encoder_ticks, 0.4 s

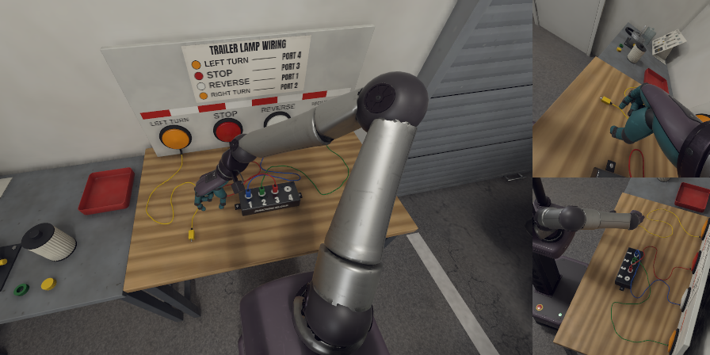R joints 28 44 56 110 7 33 -75, 418 226 133, -12 5 -99, 5 100 4, 24, tips 15 19 125, 15 74 125, 6 44 74, -10 40 66, -22 39 59. Torso joints 680. Base. Camera 16 138 759, 60 -13 -79, -21 -98 0
2366,2553,2681,3294,2130,2428,1195,24,15,19,125,15,74,125,6,44,74,-10,40,66,-22,39,59,680,0,0,2048

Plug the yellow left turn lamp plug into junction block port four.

2194,2690,2594,3085,2137,2616,1315,24,15,19,125,15,74,125,6,44,74,-10,40,65,-21,39,59,680,0,0,2048
